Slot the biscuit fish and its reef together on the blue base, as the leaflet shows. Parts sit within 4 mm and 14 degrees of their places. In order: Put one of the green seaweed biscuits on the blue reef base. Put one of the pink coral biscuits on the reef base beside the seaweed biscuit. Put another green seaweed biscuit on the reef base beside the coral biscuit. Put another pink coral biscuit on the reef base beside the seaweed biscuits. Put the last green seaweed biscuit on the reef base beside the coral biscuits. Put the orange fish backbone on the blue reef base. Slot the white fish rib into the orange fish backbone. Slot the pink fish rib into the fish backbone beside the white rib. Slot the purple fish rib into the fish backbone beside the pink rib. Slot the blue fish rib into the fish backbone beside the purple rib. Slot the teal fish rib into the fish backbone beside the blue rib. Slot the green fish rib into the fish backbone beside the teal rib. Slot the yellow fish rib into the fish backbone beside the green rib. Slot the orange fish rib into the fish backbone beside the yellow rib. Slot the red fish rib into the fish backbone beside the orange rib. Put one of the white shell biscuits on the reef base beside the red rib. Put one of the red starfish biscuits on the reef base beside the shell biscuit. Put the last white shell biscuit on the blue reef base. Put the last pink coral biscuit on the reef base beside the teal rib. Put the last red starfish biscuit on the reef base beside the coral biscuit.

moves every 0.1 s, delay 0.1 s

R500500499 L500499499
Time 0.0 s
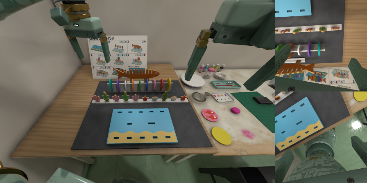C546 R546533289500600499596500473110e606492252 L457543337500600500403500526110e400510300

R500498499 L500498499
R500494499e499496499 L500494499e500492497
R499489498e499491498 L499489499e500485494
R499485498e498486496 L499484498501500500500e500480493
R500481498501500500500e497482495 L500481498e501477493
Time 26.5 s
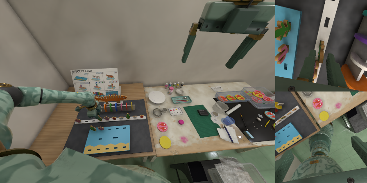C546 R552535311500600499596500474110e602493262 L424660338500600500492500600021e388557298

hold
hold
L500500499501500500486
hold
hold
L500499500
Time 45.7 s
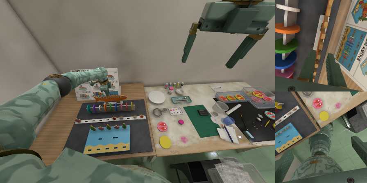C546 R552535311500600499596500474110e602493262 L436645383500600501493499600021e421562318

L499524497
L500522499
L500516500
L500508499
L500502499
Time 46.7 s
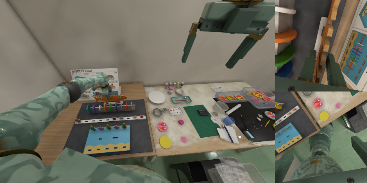C546 R552535311500600499596500474110e602493262 L435657381499600501492499600021e428570317

hold
hold
hold
L500494500
L500485500
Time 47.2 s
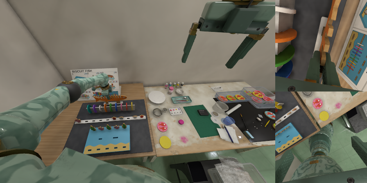C546 R552535311500600499596500474110e602493262 L435656381499600500492500600007e428570317

L500473497e473477501
L500461490e462468499
L500454482e457465495
L501450476500500500500
L502454473
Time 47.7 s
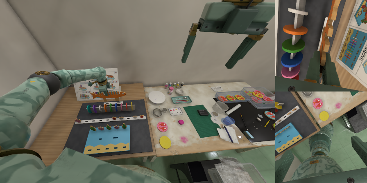C546 R552535311500600499596500474110e602493262 L436639377499600501492499600007e413557316

L502461474
L502474470
L503487460
L504497451499501500500
L504501445
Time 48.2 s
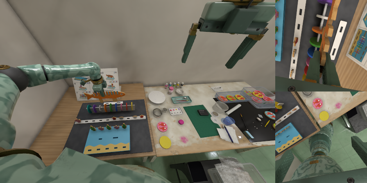C546 R552535311500600499596500474110e602493262 L437624359499600502492498600007e395546307

L504503443499500500500
L505503442
L505504443
L505504443
L505511445
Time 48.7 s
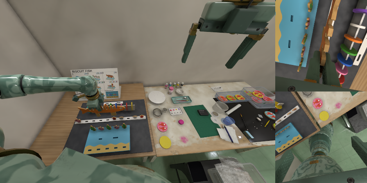C546 R552535311500600499596500474110e602493262 L440626329499600502492498600007e384546296

L504522450e495506492
L503534458
L503542467
L503543475
L502537484
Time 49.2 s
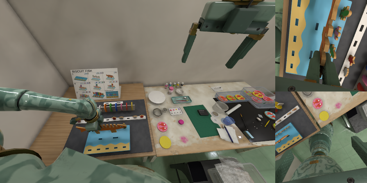C546 R552535311500600499596500473110e602493262 L442643307499600501492499600007e382551293

L501524491
L500510496
hold
L500499500
hold
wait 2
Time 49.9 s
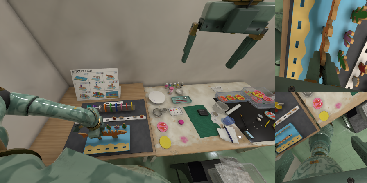C546 R552535311500600499596500474110e602493262 L443651304499600501492499600007e384557294

L500499500
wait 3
L501499499
L501500499
L501503499
L500505499
L500505499
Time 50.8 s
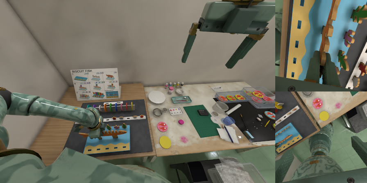C546 R552535311500600499596500474110e602493262 L443652304499600501493499600007e385557295

L500505499
L500499500
hold
hold
L500500499
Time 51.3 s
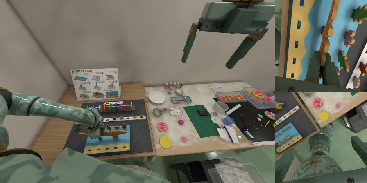C546 R552535311500600499596500474110e602493262 L443653304499600501493499600007e385557295

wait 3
L500500500
hold
L500500499
L500501499
hold
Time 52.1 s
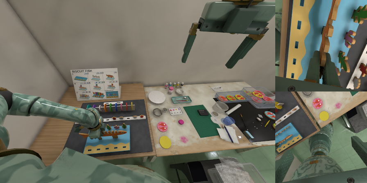C546 R552535311500600499596500474110e602493262 L443653304499600501493499600007e385558295

hold
L500500499
hold
hold
L500500499
hold
hold
L500500500
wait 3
L500500500
L500502500
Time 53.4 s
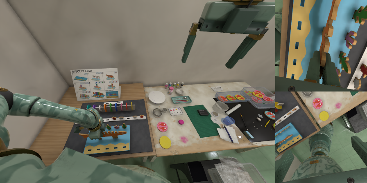C546 R552535311500600499596500474110e602493262 L443654303499600501493499600007e385558295

L500504500
L500505500
L500504500
L500502500
hold
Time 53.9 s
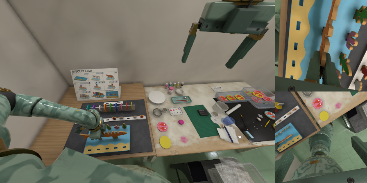C546 R552535311500600499596500474110e602493262 L443656304499600501493499600007e386559295

hold
L500500499500499500503
hold
L500499500
L500499500
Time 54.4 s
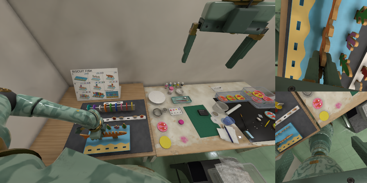C546 R552535311500600499596500474110e602493262 L443656304499600501492499600009e386559295

L500499500
L500495499
L500489499
L500484500
L500482500
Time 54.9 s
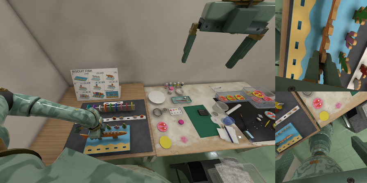C546 R552535311500600499596500474110e602493262 L443653303499600501492499600009e385558295

L500480500
L500478501
L496479509
L492484520
L487494535
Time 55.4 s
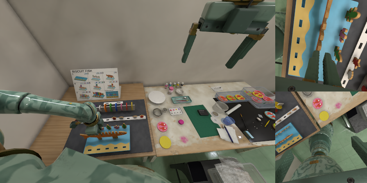C546 R552535311500600499596500474110e602493262 L442642306499600501492499600009e382553292

L483502547500501500540
L480506553500501500540
L480507553500500500540
L480507553
L480507553e514502516
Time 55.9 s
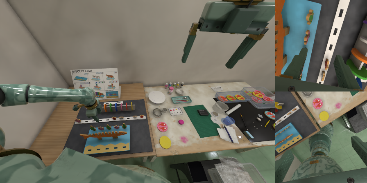C546 R552535311500600499596500474110e602493262 L432644332499600500492500600051e383551294

L480507553e517503518
L481507552
L484509541501500500500
L489512528
L495509513
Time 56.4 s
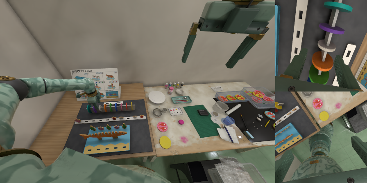C546 R552535311500600499596500473110e602492262 L422648357500600500492500600051e392554303

L498503503
hold
L500500499
hold
hold
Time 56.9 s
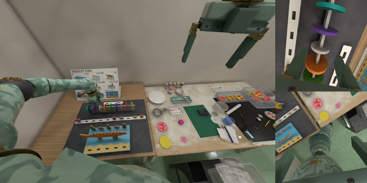C546 R552535311500600499596500474110e602493262 L421650359499600501492499600051e394556305

hold
L500500499
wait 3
L501509499
L501517499
L501521500
L501521500
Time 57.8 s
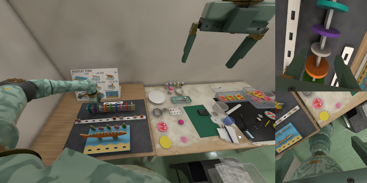C546 R552535311500600499596500474110e602493262 L421654359499600501492499600051e396558305

L500521499
L500519499
L500513500
L500507500
hold
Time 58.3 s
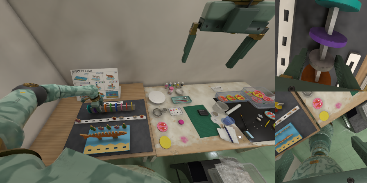C546 R552535311500600499596500474110e602493262 L421664359499600500492500600051e400564306

hold
L500500500500500500497
L500500500500500500496
L500499500500500500497
L500499499
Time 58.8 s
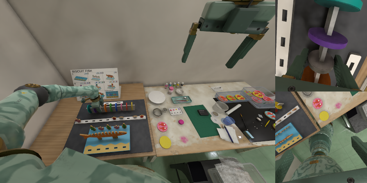C546 R552535311500600499596500474110e602493262 L421665359499600501492499600047e401565307

L500499499500500500497
hold
L500498500
L500490500500500500497
L500480500
